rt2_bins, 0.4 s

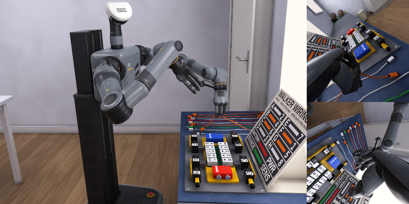R 452 -131 289, 69 -22 -69, 0 95 -31, 62, tips 17 7 124, 27 85 125, 6 86 125, -16 86 121. L 549 66 92, 0 -1 -100, -18 98 -1, 0, tips 17 -39 108, 24 -50 109, 6 -44 68, -13 -40 60. Base. Camera 609 -1358 623, -26 92 -30, 97 26 -5

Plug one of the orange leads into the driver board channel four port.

0 126 142 125 133 131 126 167 128 137 128 127 122 128 128 119 128 129 121 128 151 132 192 128 128 158 255 128 128 128 128 128 128 128 128 126 128 127 127 128 128 128
